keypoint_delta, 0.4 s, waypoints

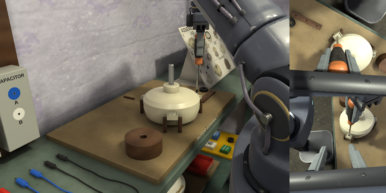R 288 128 913, -40 71 -58, -83 -1 56, 46. L 172 174 833, 0 100 0, -20 0 -98, 29. Base. Camera 405, -1 37 93, 100 3 0

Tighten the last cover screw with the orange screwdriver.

R500500500500500500500500500 L498498499496501533505501466 B500500500
